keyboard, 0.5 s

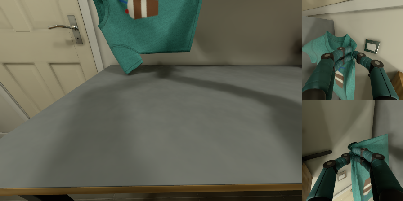R 181 -186 526, -1 51 86, 0 86 -51, 0, tips 0 -3 144, 12 8 146, -12 8 146. L -195 -182 518, -1 53 85, -1 -85 53, 0, tips 0 7 146, 12 -9 147, -12 -10 146. Base. Head 0 32. Camera 162, 0 52 85, 100 0 0

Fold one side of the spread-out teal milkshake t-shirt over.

R> f23 s34 k4 L> d1 f22 s35 k4
